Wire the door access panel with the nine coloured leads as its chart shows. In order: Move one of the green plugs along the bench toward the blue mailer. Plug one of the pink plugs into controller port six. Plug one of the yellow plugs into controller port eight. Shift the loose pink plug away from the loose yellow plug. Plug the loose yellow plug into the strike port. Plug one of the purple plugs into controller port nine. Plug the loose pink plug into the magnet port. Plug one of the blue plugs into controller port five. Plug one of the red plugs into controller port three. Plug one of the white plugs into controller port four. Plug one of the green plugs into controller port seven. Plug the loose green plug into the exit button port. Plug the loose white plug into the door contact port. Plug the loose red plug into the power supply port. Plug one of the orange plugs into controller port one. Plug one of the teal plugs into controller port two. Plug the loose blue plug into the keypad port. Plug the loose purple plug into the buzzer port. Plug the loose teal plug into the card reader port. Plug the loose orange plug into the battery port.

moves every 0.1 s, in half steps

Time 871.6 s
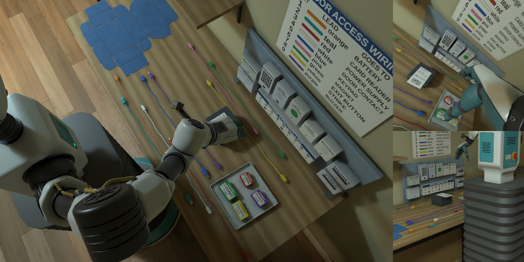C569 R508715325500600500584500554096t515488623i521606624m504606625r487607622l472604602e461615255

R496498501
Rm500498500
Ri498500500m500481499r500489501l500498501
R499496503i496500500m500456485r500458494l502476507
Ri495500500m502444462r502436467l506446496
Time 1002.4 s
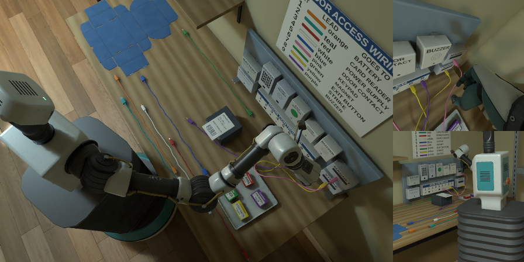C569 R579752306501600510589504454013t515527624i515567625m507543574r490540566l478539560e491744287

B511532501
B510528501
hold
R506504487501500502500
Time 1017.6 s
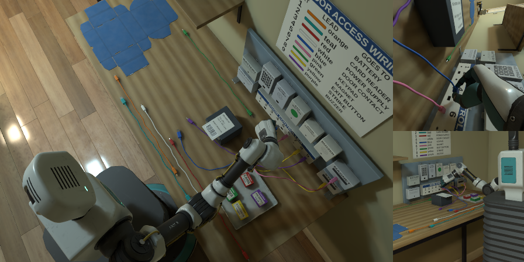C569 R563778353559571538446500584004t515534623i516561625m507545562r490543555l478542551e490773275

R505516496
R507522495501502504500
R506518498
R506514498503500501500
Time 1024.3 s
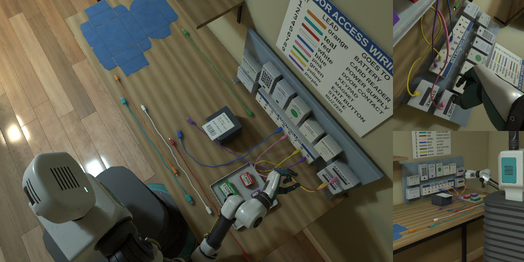C569 R577763299598513511489497599010t515529625i516564625m506543574r490541566l479539559e480786221

R501506470471508442500
R494502474465508447500
R488502479462508452500
R483502483459508456500
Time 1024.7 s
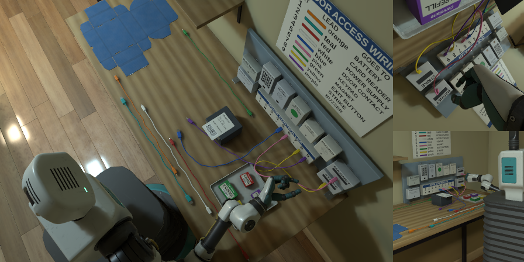C569 R575763293598480507498524597010t515529625i516564625m506543574r490541566l479539559e473788218

R479504485454510458500
R476504488453512460500
R471504486451514463500
R466504483450518466500
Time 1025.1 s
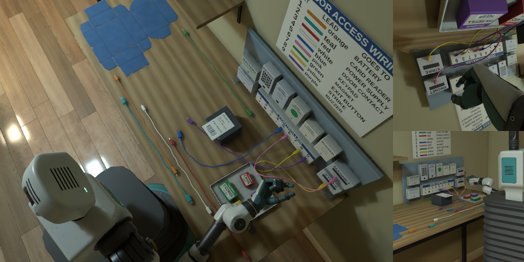C569 R570764290590457510516553583010t515529625i516564625m506543574r490541566l479539559e467790216

R458504473452526471500
R450502464457534478500
R441498446469544486500
R435492426483554496500
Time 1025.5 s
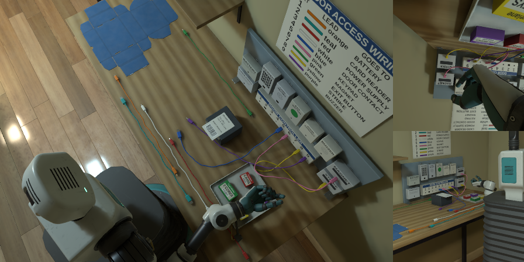C569 R560764281585447500543569559010t515529625i516564625m506543574r490541566l479539559e456792216

R435488414503556503500
R440486412521552511500
R452488420537546513500
R461490432548540514500
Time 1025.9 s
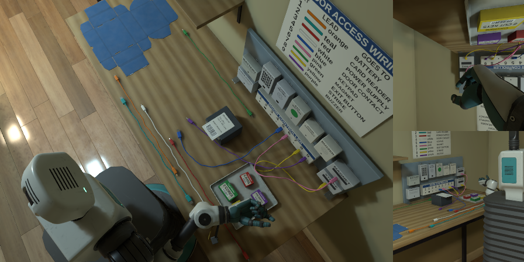C569 R549763262583457464556564552010t515529625i516564625m506543574r490541566l479539559e444794220

R471494447556532511500
R477498457559526509500
R481502467559522509500
R484504474559518509500
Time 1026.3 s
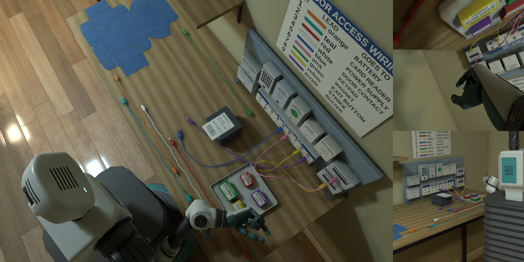C569 R544764252576483438562545564010t515529625i516564625m506543574r490541566l479539559e442794223

R486506482560516507500
R489510487560516507500
R487516488559516507500
R487522488559516509500
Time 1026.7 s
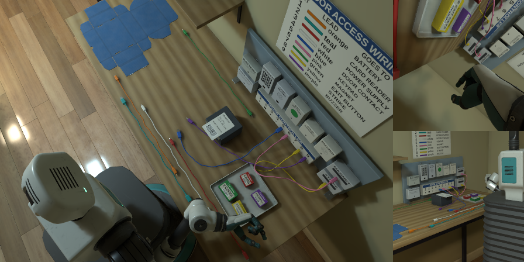C569 R541768248569515429568520570010t515529625i516564625m506543574r490541566l479539559e444794223

R483532485557520510500
R481544479556524513500
R476556471549526515500
R471562464541524516500
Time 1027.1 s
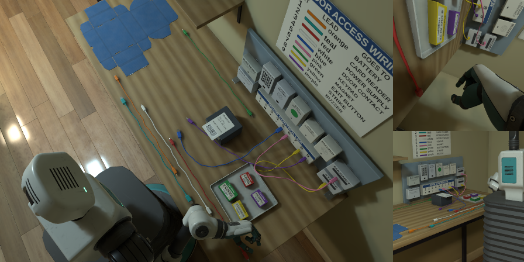C569 R537780243554547431578502562010t515529625i516564625m506543574r490541566l479539559e446792214

R472560466532520516500
R475550473525516514500
R478536483517512511500
R483524489512508508500
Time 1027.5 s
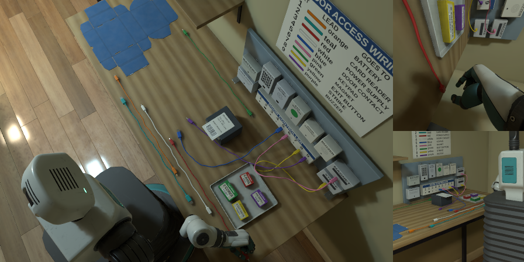C569 R532790238542562434584500554010t515529625i516564625m506543574r490541566l479539559e445787200

R490512495
R496504500
hold
hold
hold
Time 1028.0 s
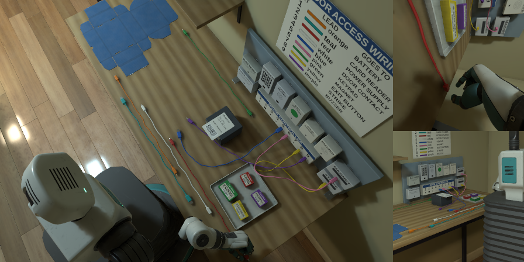C569 R531791237541564435585500553010t515529625i516564625m506543574r490541566l479539559e445785198

hold
R500498504
R500498506
hold
hold
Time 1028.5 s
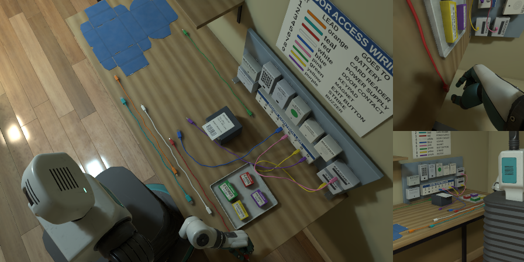C569 R531791237541564435585500553010t515529625i516564625m506543574r490541566l479539559e445786199

hold
R499506503
R499514503501500502500
R497522503
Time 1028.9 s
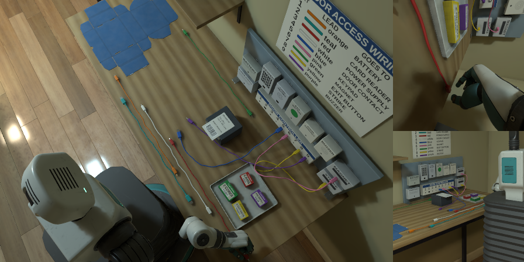C569 R531794238541565435585500553010t515529625i516564625m506543574r490541566l479539559e444786199

R497522503
R497520503
R499516503
R499514503
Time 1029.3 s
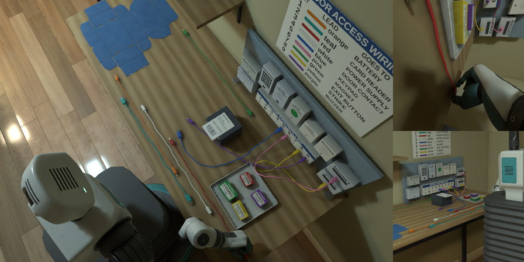C569 R531798238541565435585500553010t515529625i516564625m506543574r490541566l479539559e441786199

R499508503
R499504503
hold
hold
Rt500506500i500496500
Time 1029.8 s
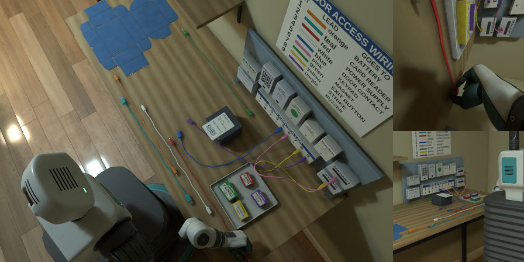C569 R531799238541565435585500553010t514529625i515564625m506543574r490541566l479539559e440786199

hold
Ri500495500
Rt501506500i501494500
Rt501505500i501494500
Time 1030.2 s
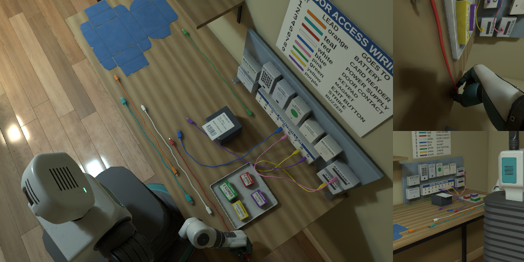C569 R531799238541565435585500553003t515535625i515562626m506543574r490541566l479539559e440786199

Rt500506500i501493500
Rt501505498i501493498
Rt501511495i502487495m500500497r500500498l500501498
Rt502517493i503482492r500500497l501500497
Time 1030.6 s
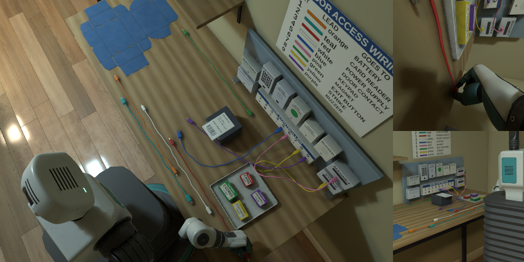C569 R531799238541565436585500553000t515536625i515560626m506543574r490541565l479539559e440786199

Rt502518493i503482492m500500497
Ri503482493m500500497r500500497l501501497
Rm500500497r500500497l500500498
Rm500500497l500500498
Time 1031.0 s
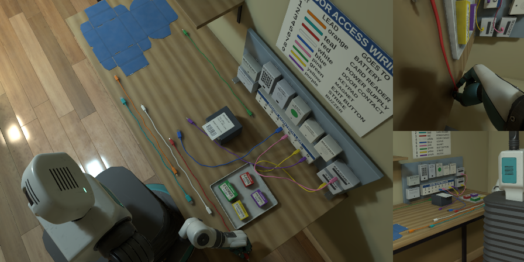C569 R531799238541565435585500553000t515537624i516559626m506544570r490541562l479540555e440786199

Rm500500497r500500497l500500498
hold
Rm500500497r500501497l500501498
R499490503
R500474504497502499500m500500497r500501498
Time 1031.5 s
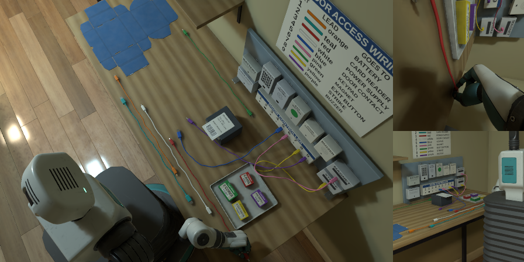C569 R531799238540565435585500553000t515537624i516559626m506544566r490541558l479540552e441786199

R505450509496504495500t502514495i503484494m500500497r500501498l500501499
R512430515493506494500t501509498i502489497
R525414520491506493500t501507498i502491497m500501499r500501499l500501499
R539402528490504491500t501508498
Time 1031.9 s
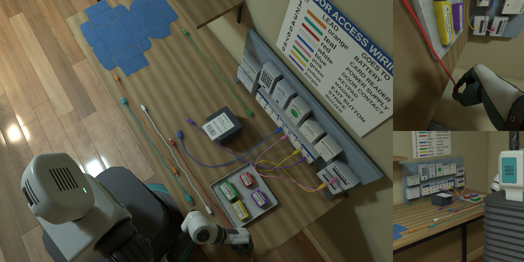C569 R533786240541561432586499551001t515536625i516559626m506544563r490542556l478541551e447790208

R549398539493498492500i501491497
R554402550498490494500
R555416565501476497500
R554440578503460501500
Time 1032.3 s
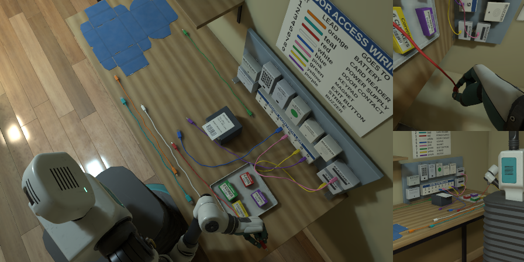C569 R544767249548557433583497556001t515536625i516559626m506545563r490542556l478541551e465793226

R548464585502450506500t501510497l500500501
R539482584502446506500t502512496i502489497
R526494580502444506500t502514495i502487496
R519498578502442506500t502515495i502485495r499501500
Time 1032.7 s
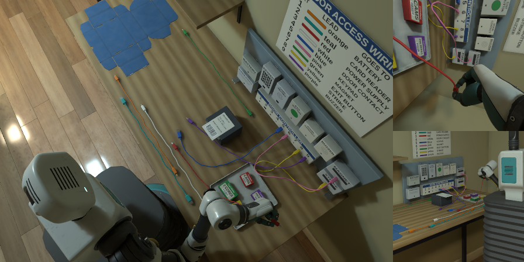C569 R554763266566560454557499582001t515537624i516560626m506545563r490542556l478541552e475790229

R518498579501444504500t502516495i502483494l501500499
R519498583500444504500t503517494i503482493
R524496585502448506500m500500499
R535492579502458506500
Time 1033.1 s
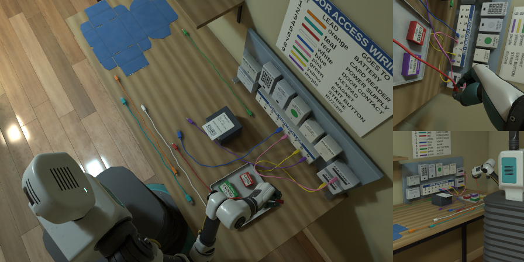C569 R559763283576562481523501597000t515537624i516559626m506545563r489543556l478541551e484785226

R537494567502470506500
R531496552501480504500
R517498534503488501500
R506498515503494501500t501512496i501487496r500500499l500501500
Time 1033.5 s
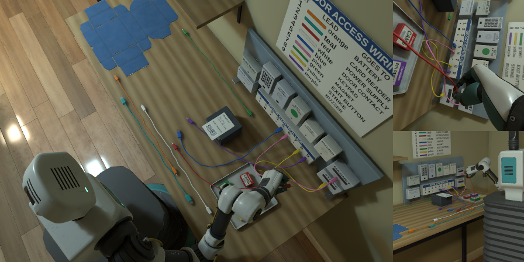C569 R566762295576564494508501600000t515537624i516559626m507545562r489543556l478541551e490783232

R497496503t501508497i500492497
Rm500500501
Rr500500501l500500501
hold
hold
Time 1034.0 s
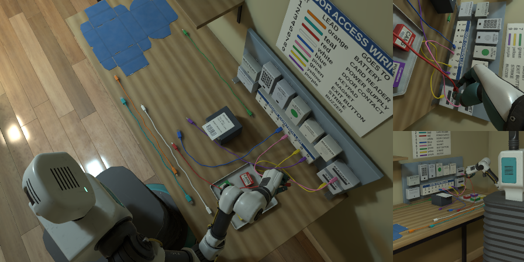C569 R566762295576565495507500600001t515536624i516560626m507545563r490543557l478542551e490782232

hold
R496496500
hold
R496496500
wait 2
B500501500
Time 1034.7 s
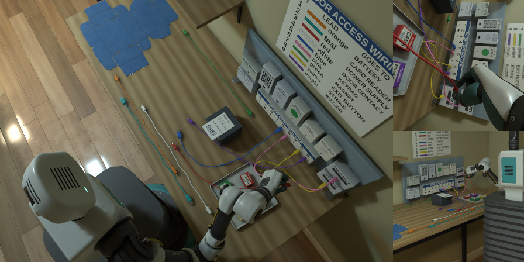C569 R565762295576565495507500600001t515536624i516560625m507545563r490543557l478542551e490782231

B501508500
B504520500
B507534500
B509546500
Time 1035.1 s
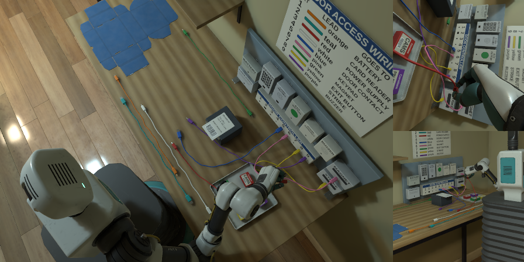C569 R562762300576565495507499600001t515536624i516560625m507545563r490543557l478542551e486783239

B510556500
B511560501
B511561501
B510557500
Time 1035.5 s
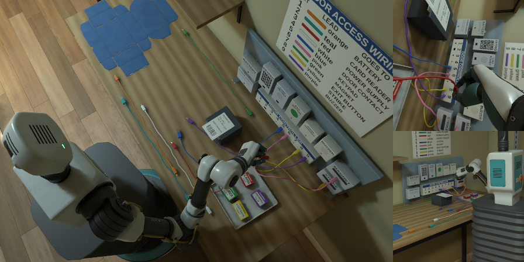C569 R547762323576565495506500600001t515536624i516560625m507545563r490543557l478542551e472783259

B509549500
B507538500
B505526500
B502512500
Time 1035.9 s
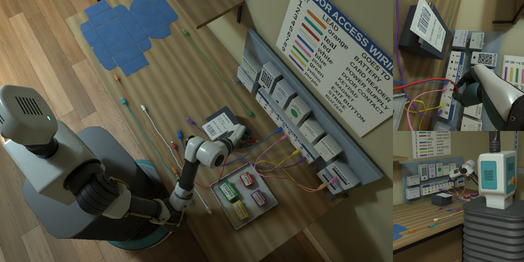C569 R537762337576565495507500600001t515536624i516560625m507545563r490543557l478542551e463782272

hold
hold
hold
hold
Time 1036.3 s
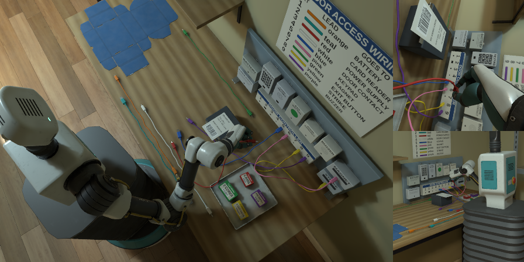C569 R538762336576565495507500600001t515536624i516560625m507545563r490543557l478542551e462782272

hold
hold
hold
hold
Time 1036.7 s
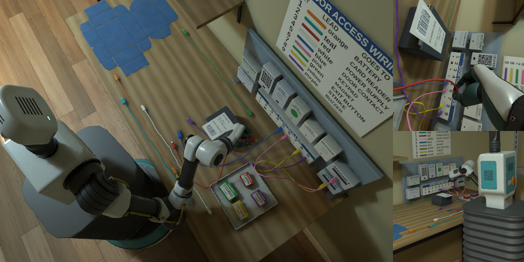C569 R537762337576565495506500600001t515536624i516560625m507545563r490543557l478542551e462782273

hold
hold
R503496514500496500500
R511496528500490500500
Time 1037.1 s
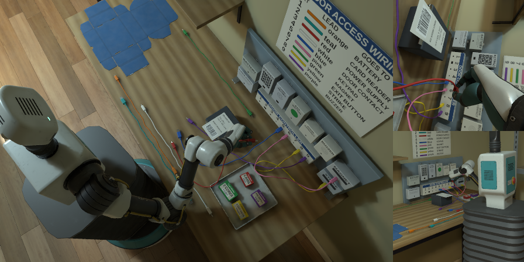C569 R538762338576565496506500600001t515536624i516560625m507545563r490543557l478542551e462782274

R524496544500480500500
R530498555500472500500
R535504564499462498500
R535514568501456497500t501510497i501489497
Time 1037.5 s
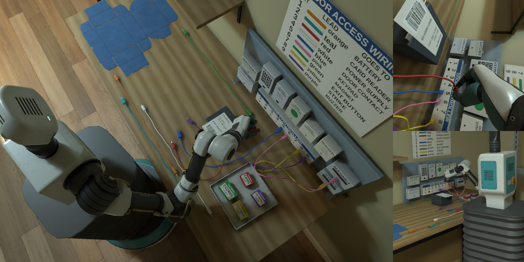C569 R544763349576565510487500599001t515536624i516560625m507545563r490543557l478542551e467779280

R530530566502452499500t501512496i502488496r500500499
R522546558502452499500t502514496i503486496
R521554548502458499500t502515495i503484494l501500499
R521552539500466500500t502517494i502483493
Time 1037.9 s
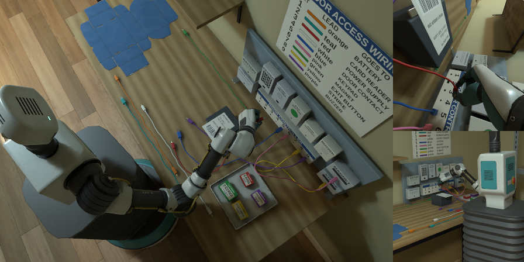C569 R549772362569564533457500590000t515537624i517559626m507545563r490543556l478542551e472775284

R524536529500476500500t502517494i502482493m500500499
R526522524499484498500
R522510517t502516494i503484494
R513504512t502511497i502489497
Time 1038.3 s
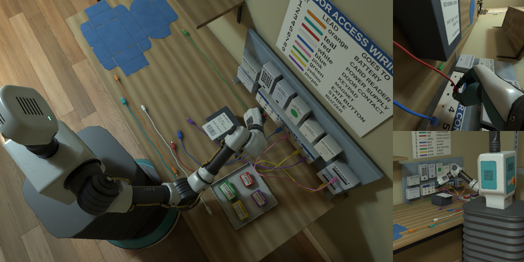C569 R555778368565564541446500584000t515537624i516559625m507545562r490543556l478542551e475772289

Rt501508498i501492498
Rm500500501l500500501
R497496499i501491497
hold
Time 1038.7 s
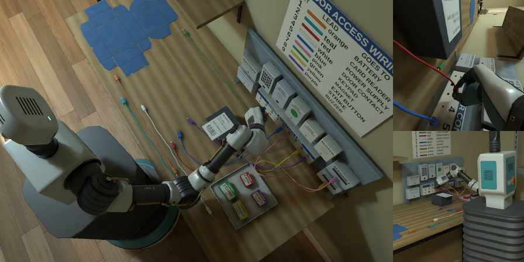C569 R555778368565564541446500584001t515536625i516560626m507545563r490543556l478542551e475771290

hold
hold
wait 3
R498506501501500502500
R501516502
